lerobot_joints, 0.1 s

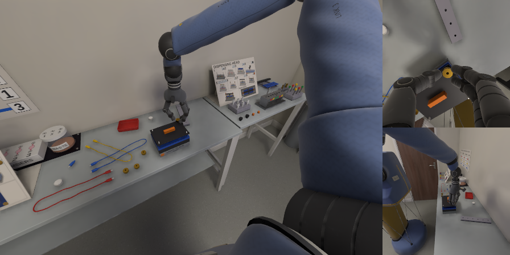R joints 129 33 -132 112 -61 22 -73, 722 -206 124, 0 0 -100, -56 -83 0, 21, tips 0 -22 176, 15 20 178, -15 23 177. Torso joints 618. Base. Camera 134 -38 591, 69 -29 -66, -39 -92 0
{"j1.pos": 128.5, "j2.pos": 32.6, "j3.pos": -132.2, "j4.pos": 112.2, "j5.pos": -60.6, "j6.pos": 22.1, "j7.pos": -72.6, "grip.pos": 14, "thumb_x.pos": 0.0, "thumb_y.pos": -22.4, "thumb_z.pos": 175.7, "index_x.pos": 15.2, "index_y.pos": 20.1, "index_z.pos": 177.8, "middle_x.pos": -15.2, "middle_y.pos": 22.6, "middle_z.pos": 177.5, "t1.pos": 618.0, "forward.pos": 0.0, "left.pos": 0.0, "turn_left.pos": 0.0}

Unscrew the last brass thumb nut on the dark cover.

{"j1.pos": 127.1, "j2.pos": 33.4, "j3.pos": -130.0, "j4.pos": 111.9, "j5.pos": -63.0, "j6.pos": 21.4, "j7.pos": -50.0, "grip.pos": 14, "thumb_x.pos": 0.0, "thumb_y.pos": -22.6, "thumb_z.pos": 175.7, "index_x.pos": 15.2, "index_y.pos": 19.8, "index_z.pos": 177.7, "middle_x.pos": -15.2, "middle_y.pos": 22.7, "middle_z.pos": 177.4, "t1.pos": 617.9, "forward.pos": 0.0, "left.pos": 0.0, "turn_left.pos": 0.0}
